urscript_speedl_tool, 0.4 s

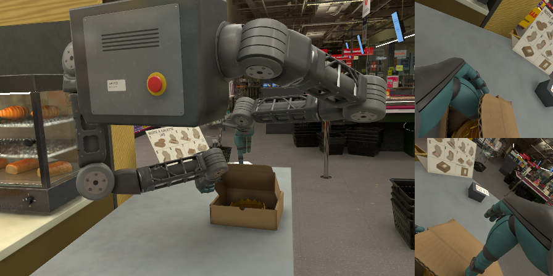R 113 284 1220, 2 99 17, 11 -17 98, 96, tips 15 -12 123, 21 106 124, 4 106 126, -12 106 122. L 14 376 1226, 49 45 75, 86 -39 -32, 21, tips 15 -29 124, 21 -65 125, 4 -65 125, -12 -65 122. Base. Camera 1344, -1 17 99, 100 4 0

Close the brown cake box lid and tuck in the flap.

speedl(in_tool([0.000, 0.000, 0.000, 0.00, 0.00, 0.00]), a=5) # right
rq_move(0) # right
set_thumb([0.000, 0.000, 0.000]) # right
set_index([0.000, 0.000, 0.000]) # right
set_middle([0.000, 0.000, 0.000]) # right
set_ring([0.000, 0.000, 0.000]) # right
speedl(in_tool([0.019, -0.013, -0.108, -0.08, -0.04, 0.04]), a=5) # left
rq_move(199) # left
set_thumb([0.000, 0.000, 0.000]) # left
set_index([0.000, 0.000, 0.000]) # left
set_middle([0.000, 0.000, 0.000]) # left
set_ring([0.000, 0.000, 0.000]) # left
set_base([0.000, 0.000, 0.000])
